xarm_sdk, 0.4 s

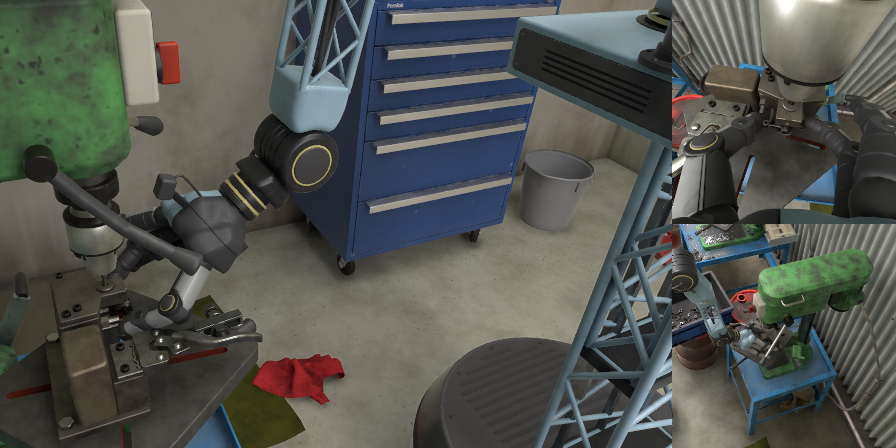R 133 803 74, -4 81 -59, 99 9 6, 54, tips 0 -39 175, 30 94 176, 0 39 178, -30 94 176. Camera -452 853 549, 73 -42 -54, -46 -89 7
arm.set_servo_cartesian([133.5, 803.3, 73.9, 174.5, -54.0, 99.5])
arm.set_gripper_position(303)
arm.move_thumb(0.0, -39.1, 175.5)
arm.move_index(30.3, 94.3, 175.9)
arm.move_middle(0.0, 38.5, 178.0)
arm.move_ring(-30.3, 94.3, 175.9)

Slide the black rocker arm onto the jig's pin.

arm.set_servo_cartesian([134.1, 807.4, 74.4, 174.5, -54.0, 99.5])
arm.set_gripper_position(219)
arm.move_thumb(0.0, -33.0, 174.4)
arm.move_index(30.3, 94.4, 175.8)
arm.move_middle(0.0, 28.6, 176.0)
arm.move_ring(-30.3, 94.4, 175.8)
